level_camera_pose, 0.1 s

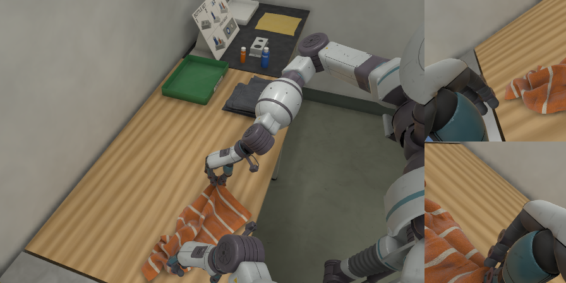R 16 1041 858, -8 100 2, -99 -8 15, 0, tips 23 46 154, 31 65 155, 6 63 156. L -41 949 456, 0 100 1, 93 0 -37, 71, tips 22 -13 153, 30 -104 155, 6 -104 154. Base. Camera 1136, 0 70 71, 100 0 0
R504760465492600502401492515000t500500500i500500500m500500500 L490737364500600501593500463071t500500500i500500500m500500500 B500500500

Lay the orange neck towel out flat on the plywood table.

R501761472492600501401492508000t502527489i498483492m500490494 Lt500500501
